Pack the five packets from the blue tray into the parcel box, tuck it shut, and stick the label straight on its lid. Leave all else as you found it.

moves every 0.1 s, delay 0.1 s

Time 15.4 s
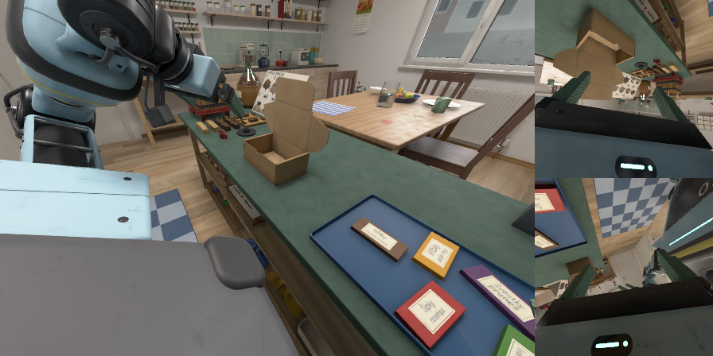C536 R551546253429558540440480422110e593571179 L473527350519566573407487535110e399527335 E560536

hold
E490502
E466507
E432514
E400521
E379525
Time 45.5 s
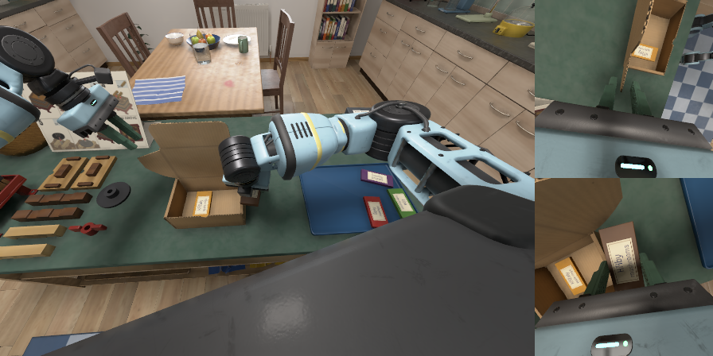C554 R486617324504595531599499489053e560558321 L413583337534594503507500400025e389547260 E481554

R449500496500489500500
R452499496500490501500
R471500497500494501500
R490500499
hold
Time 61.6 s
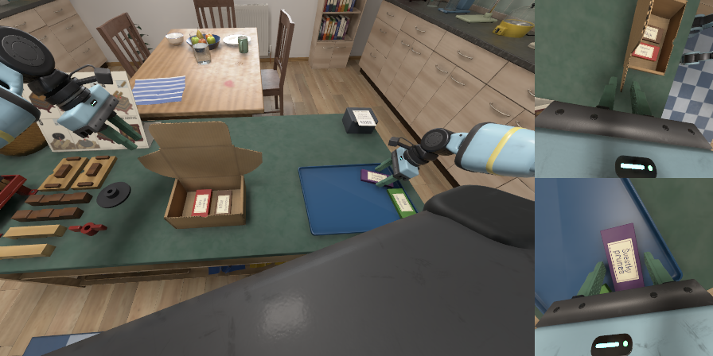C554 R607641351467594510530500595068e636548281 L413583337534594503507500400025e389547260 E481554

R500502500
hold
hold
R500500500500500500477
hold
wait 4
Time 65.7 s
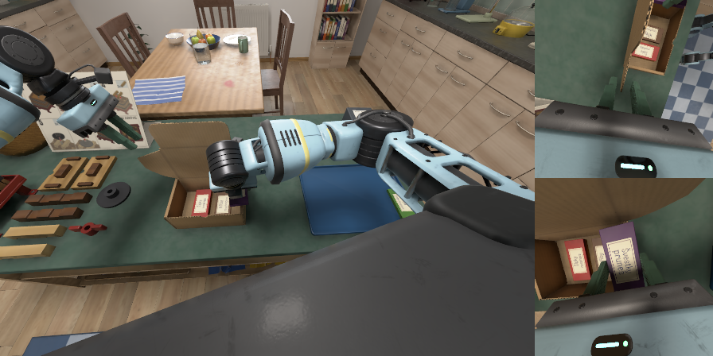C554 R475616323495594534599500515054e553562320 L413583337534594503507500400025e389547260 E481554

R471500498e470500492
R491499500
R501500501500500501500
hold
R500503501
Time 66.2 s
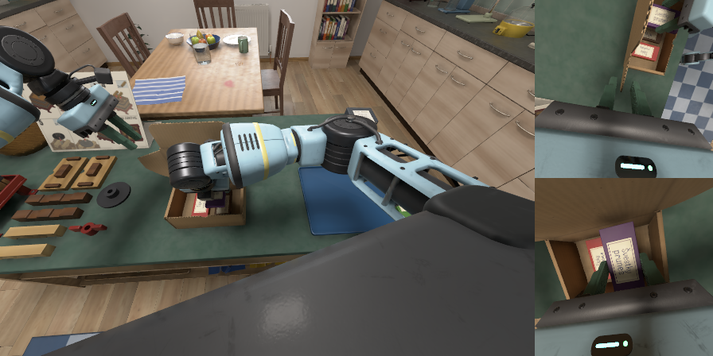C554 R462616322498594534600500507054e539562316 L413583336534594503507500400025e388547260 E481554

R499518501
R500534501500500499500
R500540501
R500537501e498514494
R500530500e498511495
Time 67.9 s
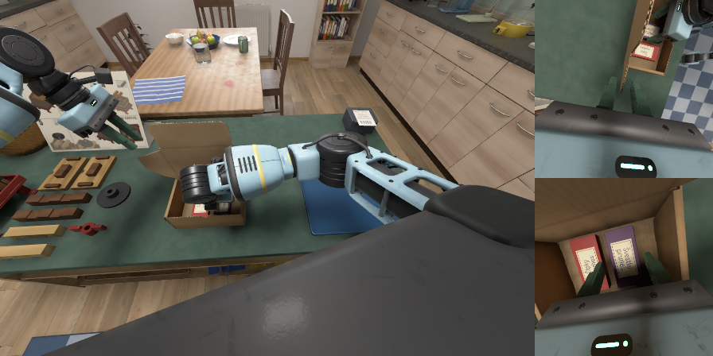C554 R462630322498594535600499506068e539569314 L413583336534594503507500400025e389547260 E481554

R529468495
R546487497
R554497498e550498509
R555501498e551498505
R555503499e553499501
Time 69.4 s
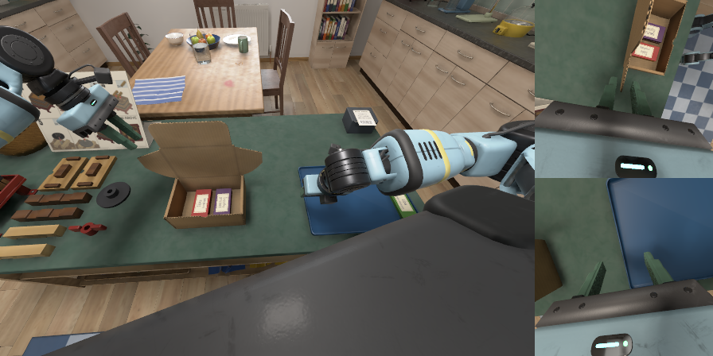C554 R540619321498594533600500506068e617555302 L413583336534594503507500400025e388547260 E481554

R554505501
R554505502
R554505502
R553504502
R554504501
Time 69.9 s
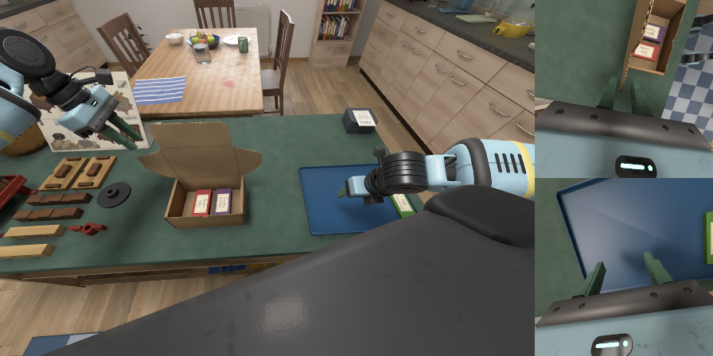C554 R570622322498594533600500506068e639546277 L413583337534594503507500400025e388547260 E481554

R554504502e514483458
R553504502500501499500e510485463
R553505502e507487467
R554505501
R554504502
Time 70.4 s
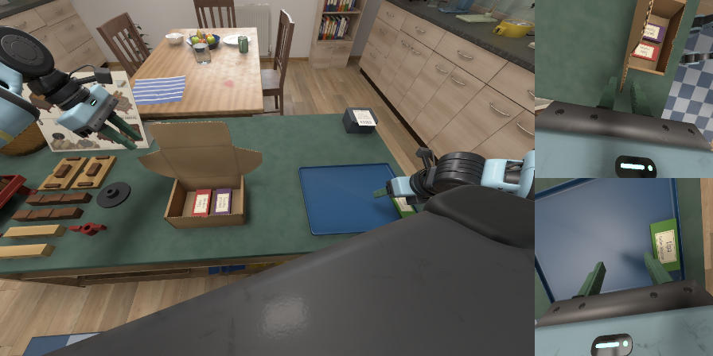C554 R599625322499594533600500505068e646536254 L413583336534594503507500400025e389547260 E481554

R550504502
R531502501
R510500500
hold
hold
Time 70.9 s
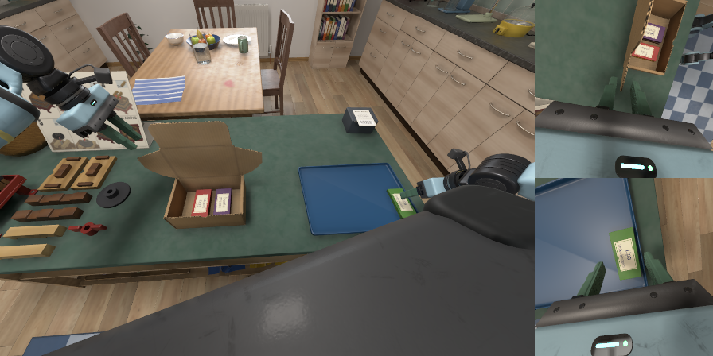C554 R619626323499594533600500505068e647531247 L413583336534594503507500400025e388547260 E481554

R501510503499500500460
R502519505499500500460
R502518503500500500464
R501513500
R500510500
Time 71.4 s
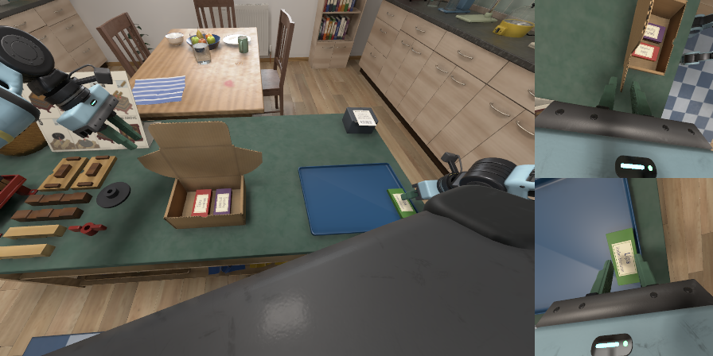C554 R620632324499595532600500505031e646533251 L413583336534594503507500400025e388547260 E481554

R500511500
R500511500
R500510500
R500509500
R499508500
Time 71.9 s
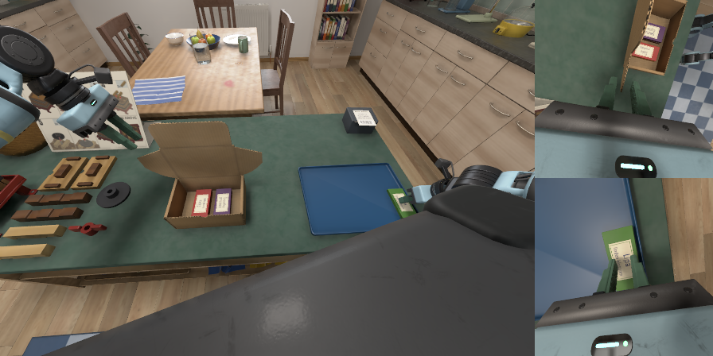C554 R620638324499595533600500505024e646535254 L413583336534594503507500400025e388547260 E481554

R495505500
R491503499
R489503499
R489501499499500501504
R492494499e501502496
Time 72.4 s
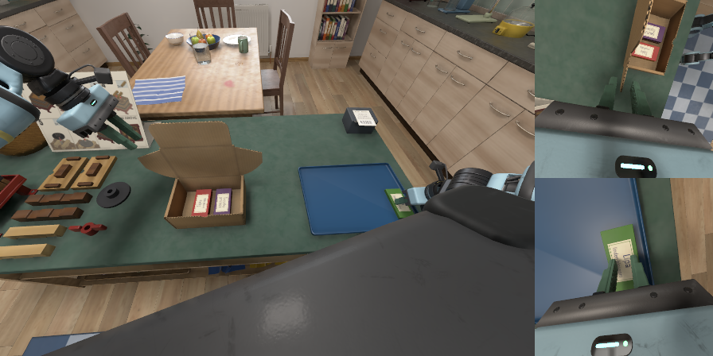C554 R617639324499594533600499505024e646536256 L413583336534594503507500400025e389547260 E481554

R497484500500500500540
R500473500501500500540
R500469499
R500479500
hold
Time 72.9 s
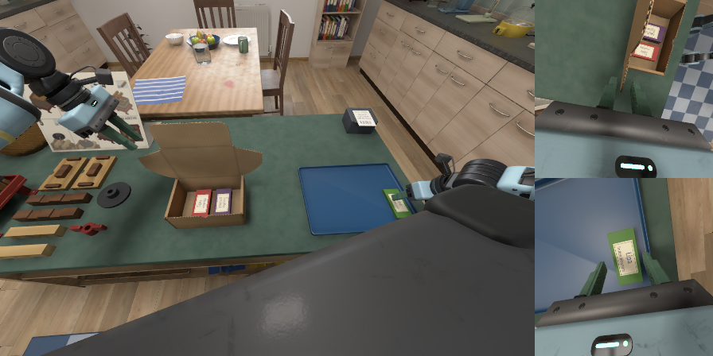C554 R615630324498594533600500505068e647534250 L413583337534594503507500400025e389547260 E481554

R500500501
hold
R500502500
R501515500
R502528500499500500500
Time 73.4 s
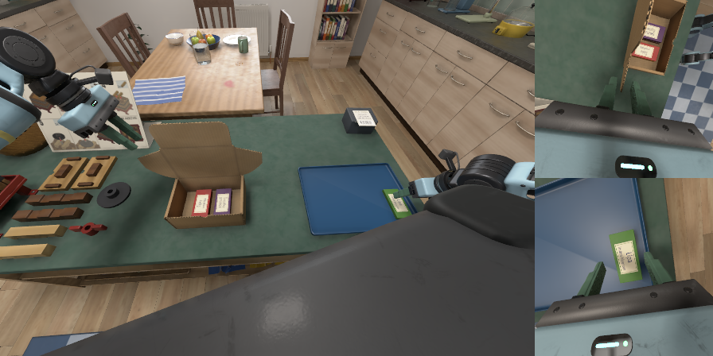C554 R615628324498594533600500505068e647533250 L413583337534594503507500400025e389547260 E481554

R502530500
R501524500
R500517500
R500511500
R499506500
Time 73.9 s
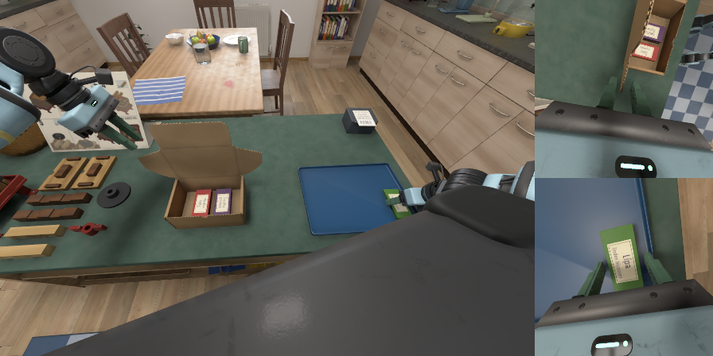C554 R616641324498595532600500505068e645537257 L413583337534594503507500400025e389547260 E481554

hold
hold
hold
R500501500500500500477
hold
hold
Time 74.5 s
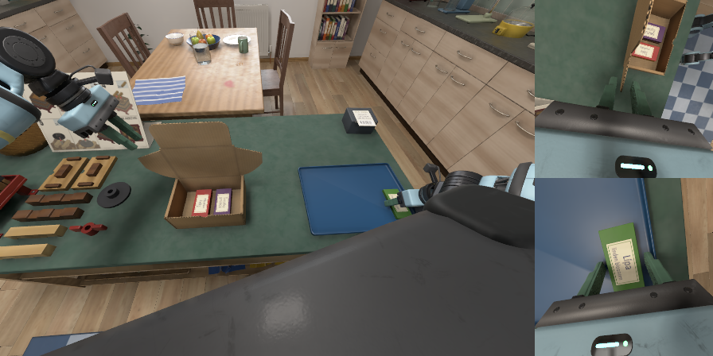C554 R616643324499595532600500505067e645538258 L413583337534594503507500400025e389547260 E481554

hold
R500501500
hold
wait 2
R496486500
R490472500e503496484
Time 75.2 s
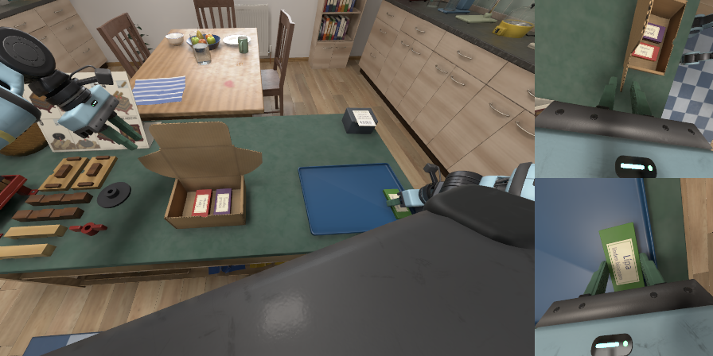C554 R616642324499595532600500505053e645538258 L413583337534594503507500400025e389547260 E481554

R474474500e501500494
R457484500e498505511
R448490500e497510520
R447492500
R447492500
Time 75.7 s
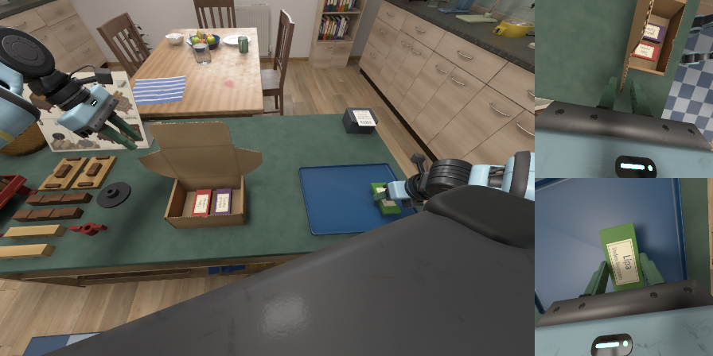C554 R596631324499595532600500505053e645539259 L413583337534594503507500400025e389547260 E481554

R448492500500499501500
R447493500
R447493500
R447493500
R447492500
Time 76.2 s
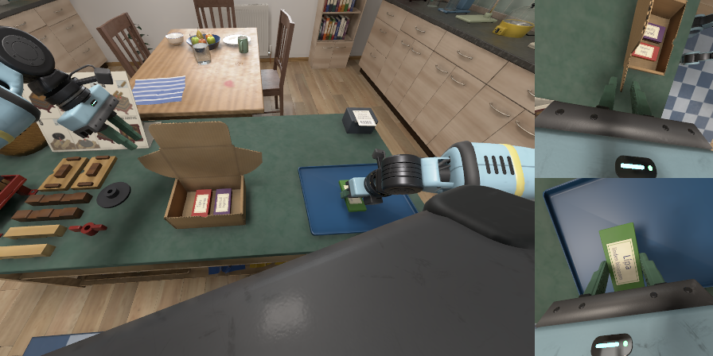C554 R567627324498595532600500505053e637547279 L413583337534594503507500400025e389547260 E481554

R447492500e465514544
R447492500e460512543
R447492500500499500500e457512539
R447492500e453511536
R448493500e451509532
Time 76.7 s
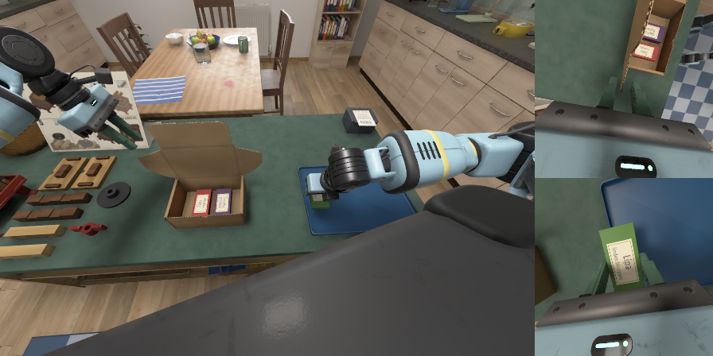C554 R537623324498595532600500506053e617555303 L413583337534594503507500400025e389547260 E481554

R447493500e449508528
R447492500e448506524
R448492499e448504520
R447492499e447502516
R448493500500499501500
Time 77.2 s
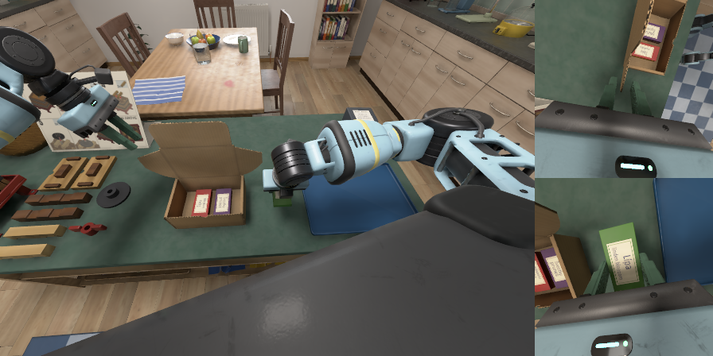C554 R508618324498595533600500506053e588559317 L413583336534594503507500400025e389547260 E481554

R448495499
R448497497
R446498496500500500500e446501500
R446499496e446499496
R447499496e448499492
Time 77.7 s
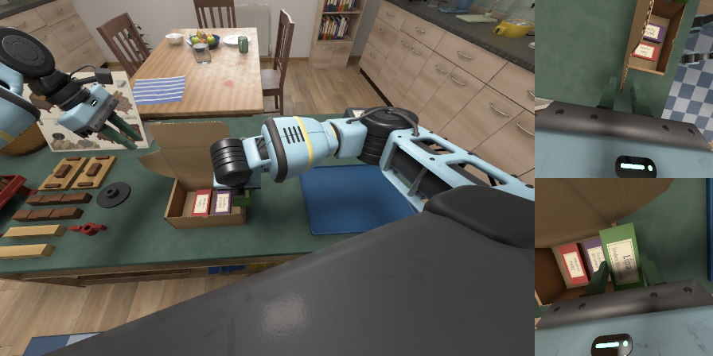C554 R479616323498595532600500507053e558560320 L413583336534594503507500400025e389547260 E481554

R451500496500499501500e454500490
R470500498
R491500500
hold
hold
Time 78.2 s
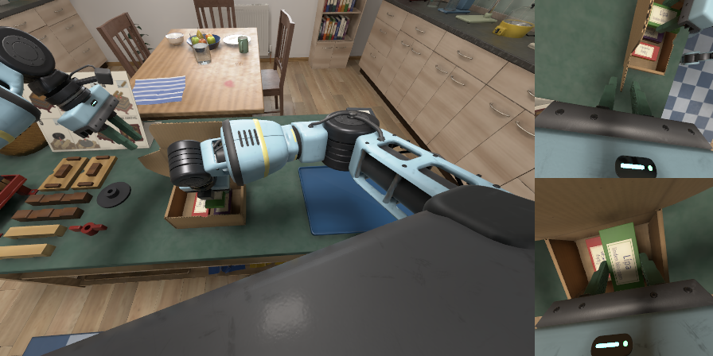C554 R462616322497595532600500507053e539560317 L413583337534594503507500400025e389547260 E481554

R500500500
hold
R500509501500500499500
R499525502500501499500
R499535503500501499500
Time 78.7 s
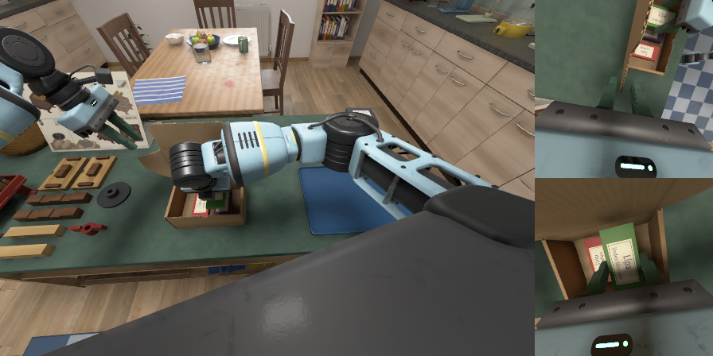C554 R462619322498595532600500507053e539561317 L413583337534594503507500400025e388547260 E481554

R499535503
R499530502500500500500e497512495
R499523500
R500514500500500500500
R500506500
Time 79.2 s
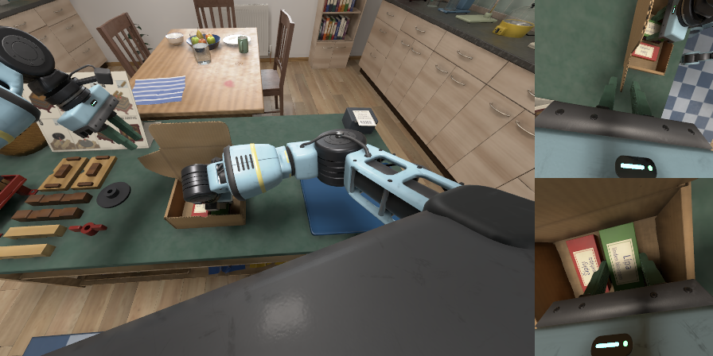C554 R461635323499595532600499507053e538569314 L413583337534594503507500400025e389547260 E481554

R500501500500500500515
hold
hold
hold
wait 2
R500481499
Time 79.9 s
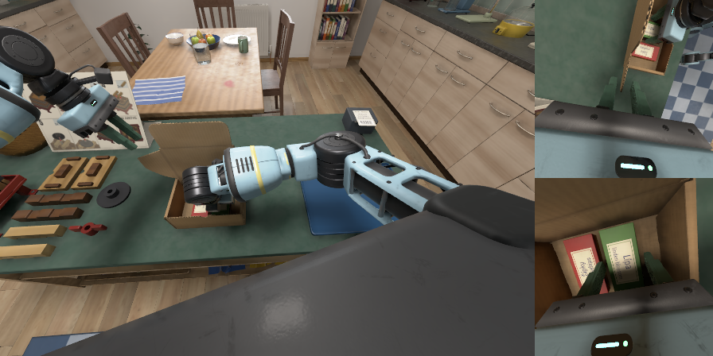C554 R461636323499595532600499507068e537570313 L413583337534594503507500400025e389547260 E481554

R500461498
R500452496e501476508
R501454494499499500496e501475508
R505465494498492499500
R510477496497485498496
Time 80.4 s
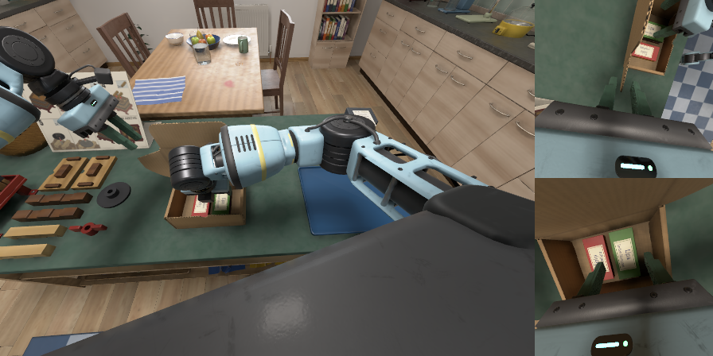C554 R462617321499595532600499507065e538561317 L413583337534594503507500400025e389547260 E481554

R512481498497482498500
R511482497497482499496
R511482498497481499500
R512482499498481499496
R512482501498482500500
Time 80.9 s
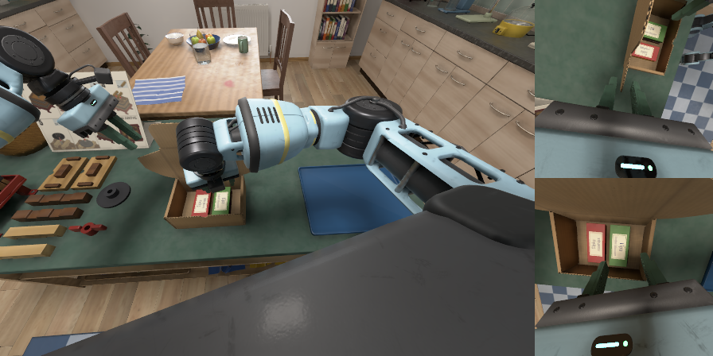C554 R468606319492597525592498539057e548554320 L413583336534594503507500400025e389547260 E481554

R512482503498482500496
R513484505499482500500e522487504
R513485506499481500496
R513485508499481500500
R513486511499482501497
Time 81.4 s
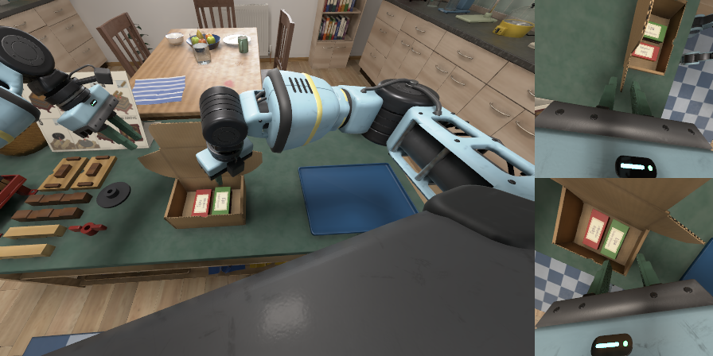C554 R475596321484597517572500569045e560548323 L413583336534594503507500400025e389547260 E481554

R512488513500482501500
R512489514500481501496
R512490515500481502500
R511492516501482502496
R510493516501482502500
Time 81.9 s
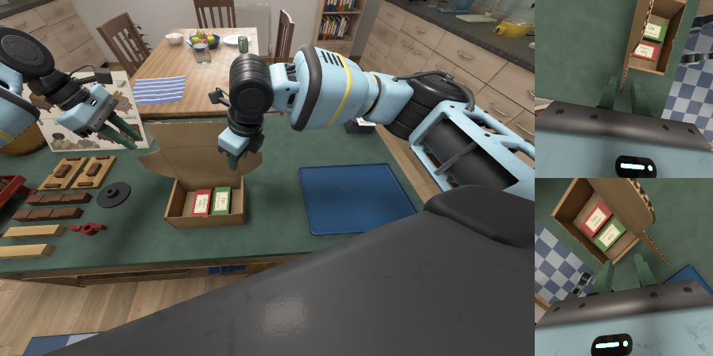C554 R481589328476597509543502590038e571546323 L413583336534594503507500400025e389547260 E481554

R511493517501482502496
R511492517501482503500
R511492517502482504496
R510493517502482504500
R509493516502483503500e509497498
